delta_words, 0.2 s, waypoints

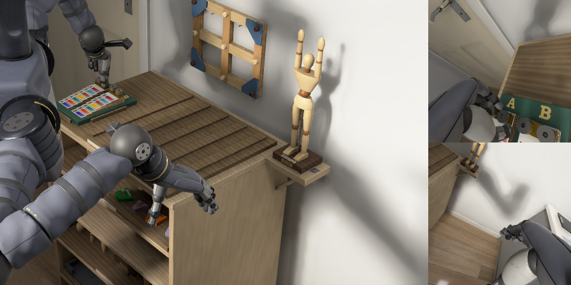R -39 852 1114, 0 100 0, 84 0 55, 96, tips 15 -12 123, 21 106 124, 4 106 125, -13 107 122, -28 104 102. L -307 1032 2017, 0 100 0, -2 0 -100, 15, tips 15 -25 125, 15 -68 126, 6 -43 73, -10 -41 63, -22 -40 58. Base. Camera 1109, 2 53 85, 100 -4 0

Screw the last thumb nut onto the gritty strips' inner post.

R left 1 L left 1 down 1 away 1 ccw 2 close 1t500499500i500499500m500500502r499500502l500500500 B500500500
